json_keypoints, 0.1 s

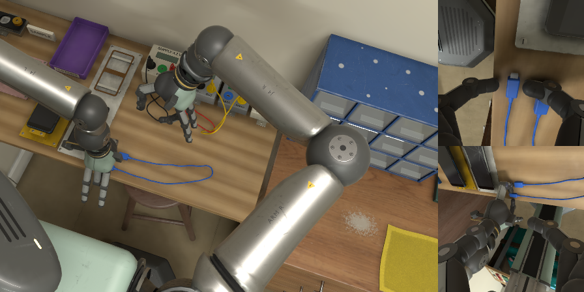R 480 -22 214, -25 43 -87, -6 -90 -43, 40, tips 0 -30 145, 23 103 129, 0 28 146, -23 102 129. L 375 82 0, -1 1 -100, 100 4 0, 25, tips 0 22 129, 23 -102 129, 0 -21 131, -23 -103 129. Base. Camera 76 -232 1126, 38 4 -92, 31 -95 9
{"right": {"points": [510.1, -72.9, 318.4, 481.6, 5.3, 226.9, 478.1, -49.1, 201.3], "thumb": [0.0, -30.0, 145.0], "index": [23.0, 102.8, 128.9], "middle": [0.0, 28.0, 146.4], "ring": [-23.0, 102.4, 129.1]}, "left": {"points": [375.9, 81.0, 120.3, 398.0, 82.6, 0.2, 352.6, 80.7, 0.4], "thumb": [0.0, 22.2, 129.0], "index": [23.0, -102.5, 128.9], "middle": [0.0, -20.9, 130.6], "ring": [-23.0, -102.5, 129.3]}, "base": [0.0, 0.0, 0.000]}

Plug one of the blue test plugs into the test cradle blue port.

{"right": {"points": [510.2, -73.0, 318.1, 481.7, 4.9, 226.4, 478.3, -49.0, 201.1], "index": [23.0, 102.9, 128.6], "middle": [0.0, 27.0, 146.4], "ring": [-23.0, 102.0, 129.2]}, "left": {"points": [376.0, 81.0, 117.1, 397.8, 82.7, -3.1, 352.3, 80.8, -2.7], "thumb": [0.0, 21.2, 129.5], "index": [23.0, -102.5, 128.8], "middle": [0.0, -19.9, 131.2], "ring": [-23.0, -101.8, 129.4]}, "base": [0.0, -0.1, 0.000]}
